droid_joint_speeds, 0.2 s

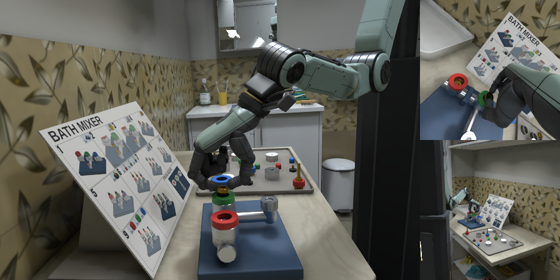R joints 12 21 82 -24 -74 41, 679 -193 107, 0 0 -100, 61 -79 0, 8, tips 22 37 129, 24 73 130, 8 53 78, -13 50 70. Torso joints 753. Base. Camera 1104 140 337, -75 -62 -23, -63 78 -7

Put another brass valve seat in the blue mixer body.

[0.00, -0.01, -0.03, 0.00, 0.04, 0.02, 1.00, 0.000, 0.000, 0.000, 0.000, 0.000, 0.000, 0.000, 0.000, 0.000, 0.000, 0.000, 0.000, 0.000, 0.000, 0.000, 0.00]
